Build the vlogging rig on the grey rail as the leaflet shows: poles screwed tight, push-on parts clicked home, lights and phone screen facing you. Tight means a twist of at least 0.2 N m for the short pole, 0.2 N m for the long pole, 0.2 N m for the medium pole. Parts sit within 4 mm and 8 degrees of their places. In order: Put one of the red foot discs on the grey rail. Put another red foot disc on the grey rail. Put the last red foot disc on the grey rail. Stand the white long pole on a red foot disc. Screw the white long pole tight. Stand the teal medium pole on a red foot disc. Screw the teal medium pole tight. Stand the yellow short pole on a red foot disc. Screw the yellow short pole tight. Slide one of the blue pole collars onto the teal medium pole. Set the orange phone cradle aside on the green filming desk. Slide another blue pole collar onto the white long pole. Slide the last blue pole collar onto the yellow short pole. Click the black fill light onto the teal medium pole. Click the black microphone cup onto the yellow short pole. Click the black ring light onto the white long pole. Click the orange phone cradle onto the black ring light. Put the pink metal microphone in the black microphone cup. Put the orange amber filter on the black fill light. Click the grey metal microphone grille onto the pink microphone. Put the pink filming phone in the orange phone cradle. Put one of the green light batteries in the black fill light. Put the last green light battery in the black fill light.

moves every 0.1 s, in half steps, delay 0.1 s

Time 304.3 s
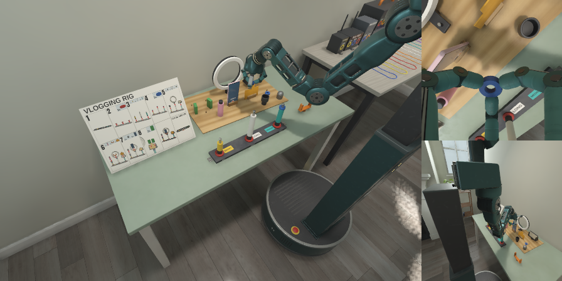C549 R550668485502599513568508427024t500479636i517510636m482510636e612647442

R494468397493480499500i490493493m511492492
R493472396492484501500i490493493m511492492
R492474393493486499500i490493493m511492492
R494476394493488499500i490493493m511492492
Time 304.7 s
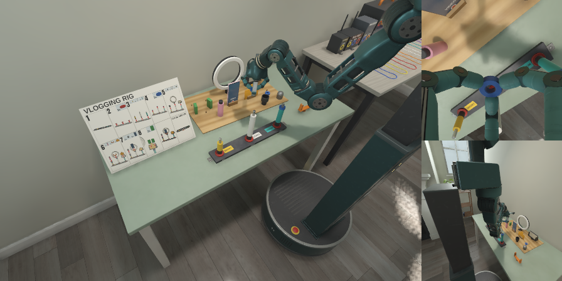C549 R549662461501600509579504438024t500479636i517510636m482510636e611647435

R491478394493488502500i490493493m511492492
R490482399493488502500i490493493m511492492
R494486410493490502500i490492493m511491492
R496490428493494502500i490492493m511491492
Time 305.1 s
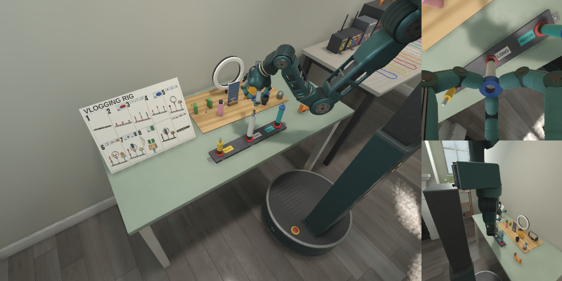C549 R547657438500600505584503446024t500479636i517510636m482510636e609647427

R497508458494496500500i490492493m511491492
R497524485i490492493m511491492
R500520497i490492493m511491492
Ri490492493m511491492
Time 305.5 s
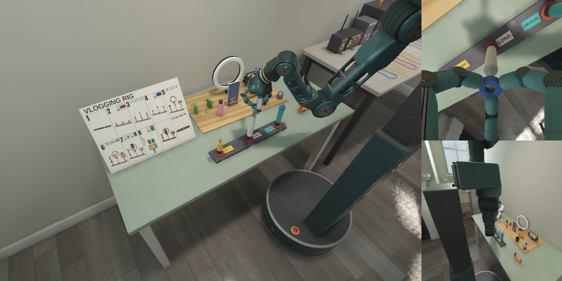C549 R547660430499600502585502448024t500479636i517510636m482510636e610647423

Ri490492493m511491491
Ri490492493m511491491
Ri490492493m511491491
R499506502497500503500i490492493m511491491
R499512502495500506500i490492493m511491491
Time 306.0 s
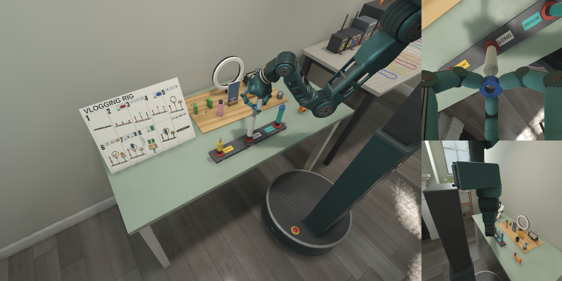C549 R546660430499600502585502448024t500479636i517510636m482510636e610647423

R502514501496500505500i490492493m511491491
R500512500i490492493m511491491
R500510500i490492493m511491491
R500508500i490492493m511491491
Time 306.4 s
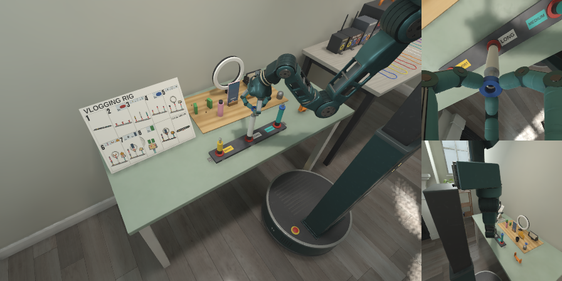C549 R546663430496600499585503448024t500479636i517510636m482510636e613649424

R500506500i490492493m511491491
R500506500i490492493m511491491
Ri490492493m511490491
Ri490492493m511490491
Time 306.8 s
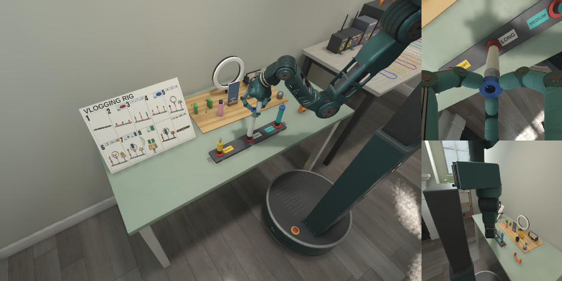C549 R546664430496600499585503448024t500479636i517510636m482510636e614649424

Ri491492493m510490491
Ri491492493m510490491
R502502501i491492493m510490491
R502512501i491492493m510490491
R499524502i491492493m510490491
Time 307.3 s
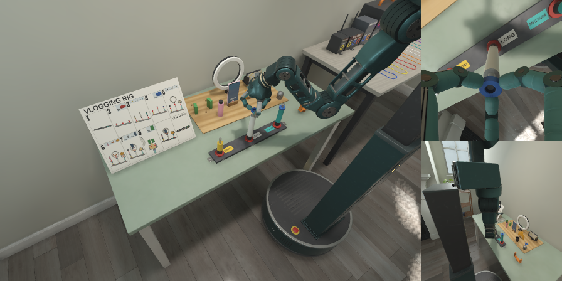C549 R546664430496600499585503448024t500479636i517510636m482510636e614649424

R499526502i491492493m510490491
R502522501i491492493m510490491
R502514501i491492493m510490491
Ri491492493m510490491
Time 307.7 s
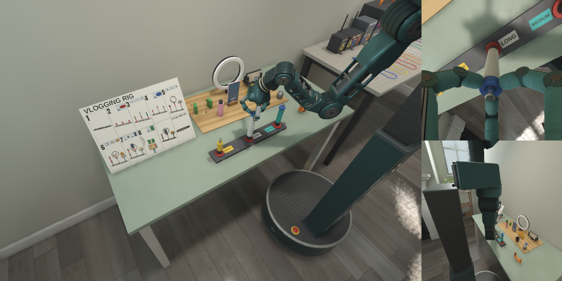C549 R546670430496600499585503448024t500479636i517510636m482510636e617650424

Ri491492493m510490491
Ri491492493m510490491
Rt500506497i493494495m508492494
Rt500502499i497498498m503497498
Rt500499500i501500500m499500500
Rt500498500
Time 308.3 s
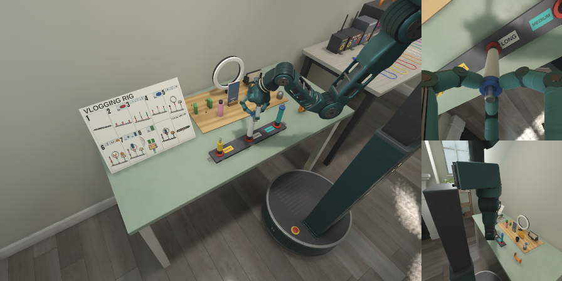C549 R546670430496600499585503448024t500479636i517510636m482510636e618650424

Rt500498500i501501500m498501500
Rt500498500i502501500m498501500
Rt500495500i506503500m495503500
Rt500495500
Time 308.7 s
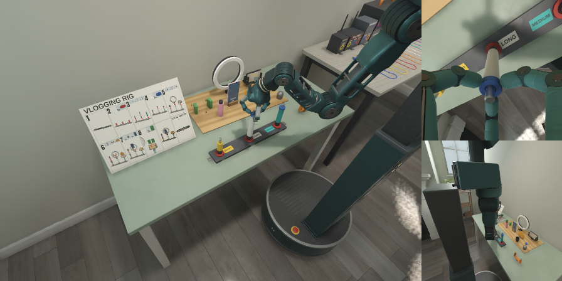C549 R546670430496600499585503448029t500476636i519511636m480512636e618650424

hold
Ri502501500
hold
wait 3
R500480500
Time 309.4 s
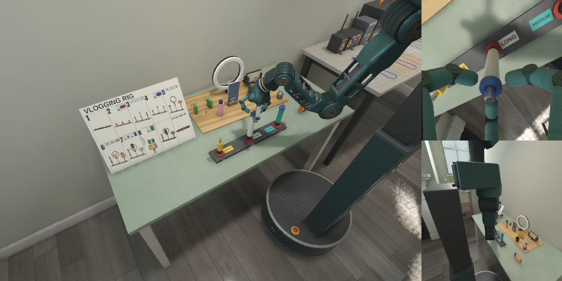C549 R546670430496600499585503448039t500472636i524514636m476514636e618650424

R500460500i501501500m499500500
R497452503500502500500
R493456508500506500500
R483470525498520499500
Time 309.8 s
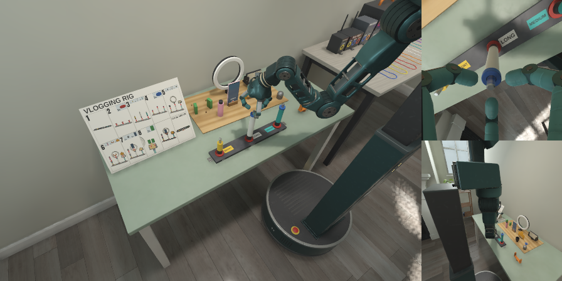C549 R546663431496600499585503447040t500472636i525514636m475514636e614649424

R475486544498536499500
R476512564498550499500
R483538578500560497500
R493552587501562498500
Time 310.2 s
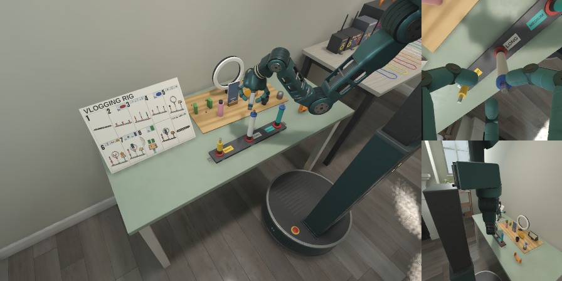C549 R542660440497600499569502428041t500472636i525514636m475514636e606645426

R506558587503562500500
R516558585504564498500t500499500
R522556585504564498500
R528550587504564498500
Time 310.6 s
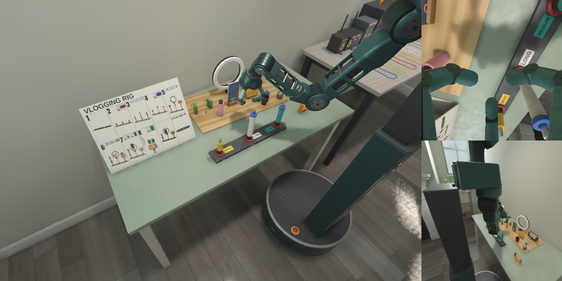C549 R542672459498600501528501404041t500472636i525514636m475514636e606645432

R533544590504566498500
R539534589504566498500
R545526589504564498500
R553516588501558498500
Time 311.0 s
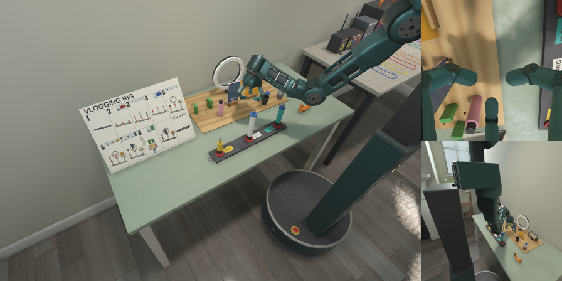C549 R550682478501600504478504403041t500471636i525514636m475514636e605644439

R559504588500554500500
R563498583500548500500
R567496582499544502500
R568498580497538503500
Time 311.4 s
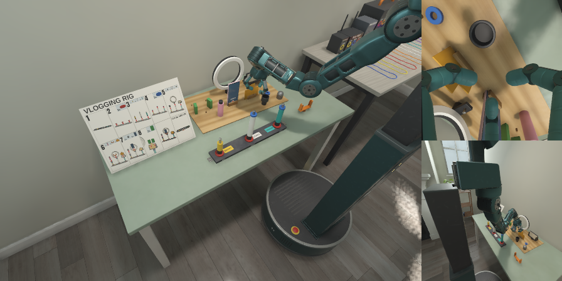C549 R562684498503600503440504420041t500471636i525514636m475514636e606641449

R568506577497534503500
R563526573499528502500
R556548567499524502500
R540568548499520502500
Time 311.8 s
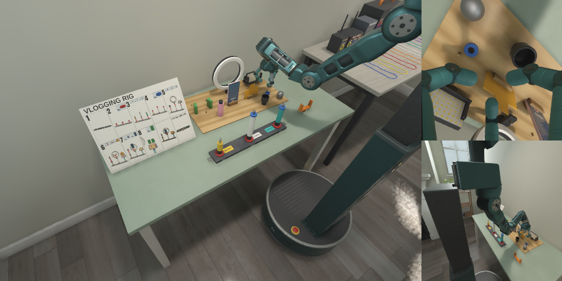C549 R577686515501600500421500439041t500471636i525514636m475514636e610640459

R525576529502514501500
R512566510
R503550500
R500528497
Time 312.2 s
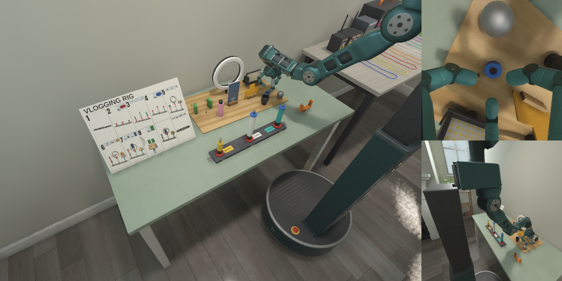C549 R584701522500600499415499447041t500471636i525514636m475514636e612638464

hold
hold
hold
R498512499500502500500
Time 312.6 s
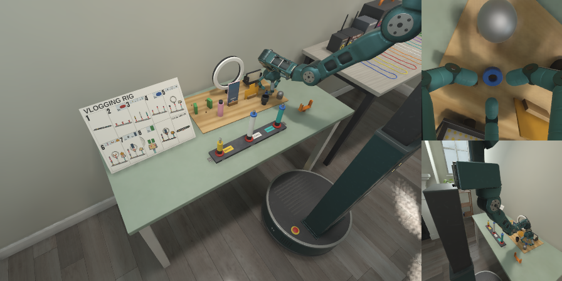C549 R584705522500600500415500447041t500471636i525514636m475514636e612638463

R498522499
R498520499
R500514500501500498500
R500512500
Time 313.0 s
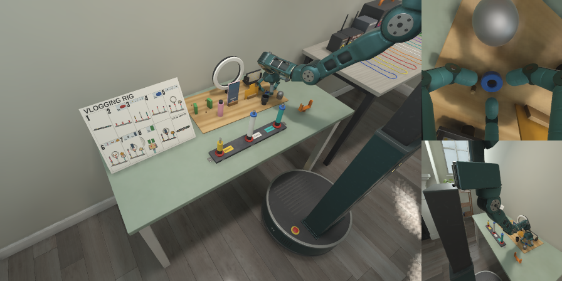C549 R583709522500600500415500448041t500471636i525514636m475514636e611638464

R500510500
R500506500
hold
hold
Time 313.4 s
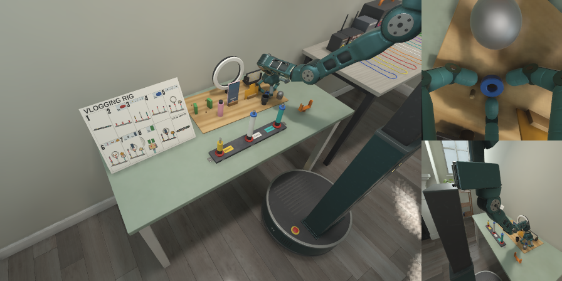C549 R583711522500600500415501448041t500471636i525514636m475514636e611637464

Rt500503500i498499500m502499500
Rt500505500i496498500m504498500
hold
Rt500504500i496498500m504498500
Ri496498500m504498500
Rt500502500i496498500m504498500
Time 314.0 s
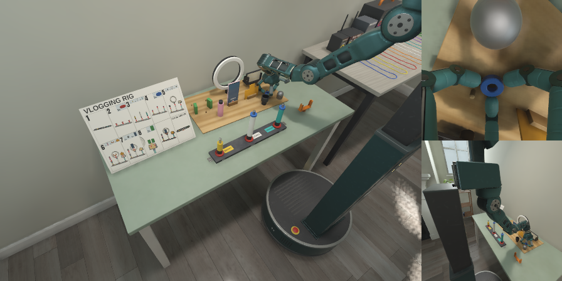C549 R583711522500600500415501448032t500476636i521512636m479512636e611637464

Rt500503500i496498500m504498500
Ri496498500m504498500
Rt500499500i499499499m501499499
Rt500501498i497498497m503498497
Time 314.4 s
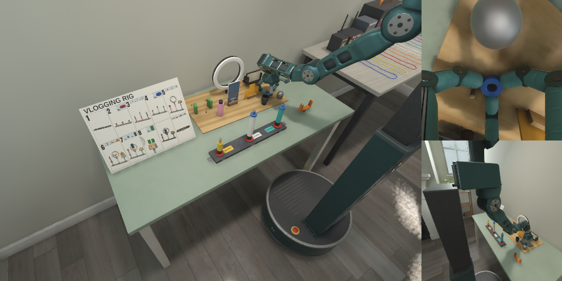C549 R583711522500600501415501448026t500478636i518510637m482510637e611637464

R500500500t500502498i496498497m504498497
R500494500
R500486500
R500484500
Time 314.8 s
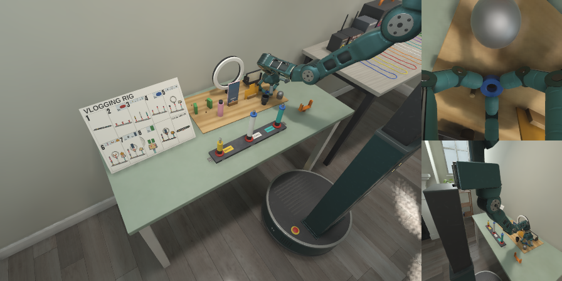C549 R583710522500600501414501448025t500478635i518510636m483510636e611637464

R501486498
R500492500
hold
R500500500
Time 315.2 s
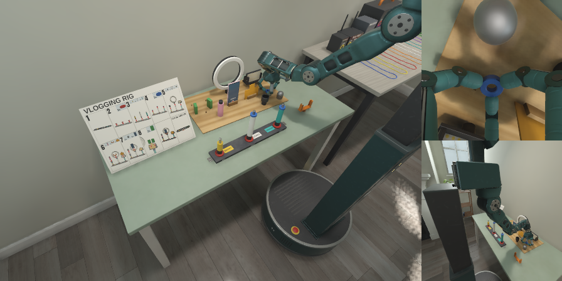C549 R583707522500600501415501448025t500478635i518510636m483510636e611638464

hold
R500496500498500499500i495497497m505497497
R490482505495500496500t500505498i491495495m508495495
R477462512492498493500t500507496i489493493m511494493
R463440513489494488500t500507496
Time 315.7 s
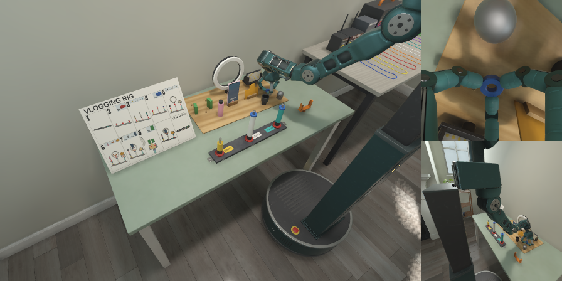C549 R583706522502600499414501448024t500478635i517510636m483510636e610636465

R452424509486492483500
R444418491485490484500
R440422472485484487500
R446442446488480490500i489493493
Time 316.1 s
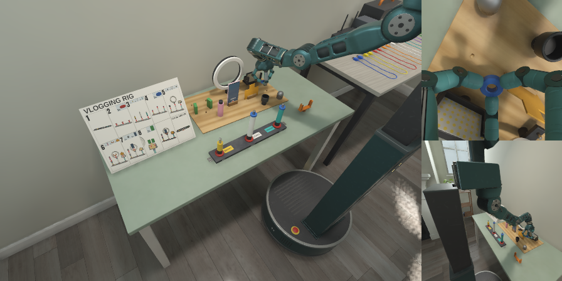C549 R573690523512599490418504443024t500479635i517510636m483510636e598622473

R455464427492476493500
R469494410496472499500
R479514402497468503500
R480526401498466506500
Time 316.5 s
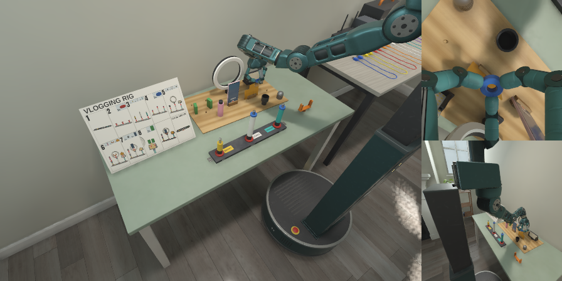C549 R563682508520597487430505429024t500479635i517510636m483510636e593625464

R471528406498466509500
R451528416496464510500
R437524427496464510500
R427518432496466510500
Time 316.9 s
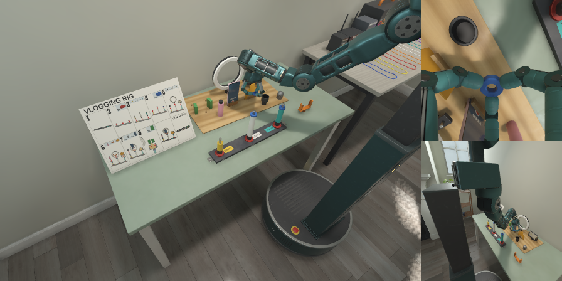C549 R556688487517598491451500413024t500479635i517510636m483510636e597636449

R423514430495466512500
R422506428496468510500
R426500423498470509500
R432492420496472507500
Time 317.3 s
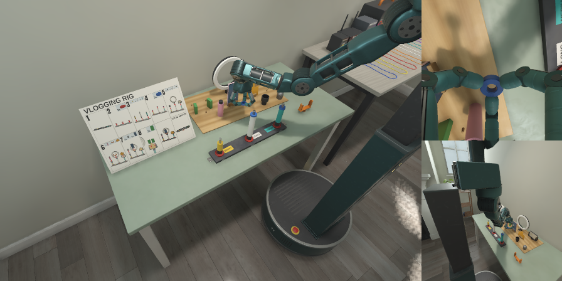C549 R539691472512599492476495403024t500479635i517510636m483510636e591634441

R439488418498472506500
R443482413499474507500
R450476411500476506500
R457470410502476507500
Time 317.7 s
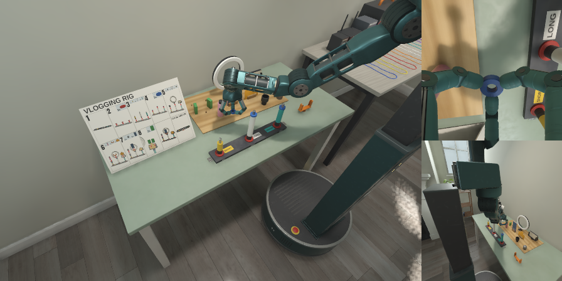C549 R525689453509599493497493400024t500479635i517510636m483510636e585630432

R462468406502476507500
R466466405503478505500
R469464404503480505500
R473466405502480507500
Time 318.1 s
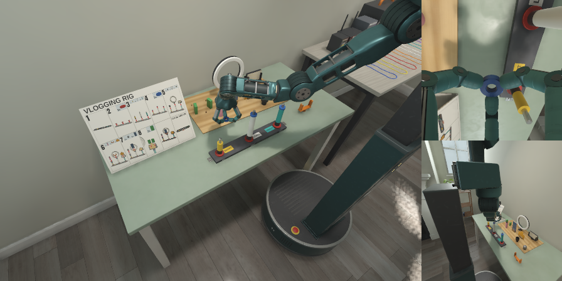C549 R516682433506600497515496401024t500479635i517510636m483510636e581626421

R476470408502480507500
R481482418503482505500
R487500436502486504500
R493518465500492503500
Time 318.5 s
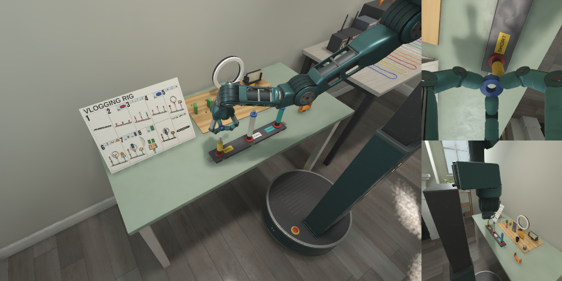C549 R511676413502600500530499405024t500479635i517510636m483510636e579622411

R498526487
R501520498
hold
hold
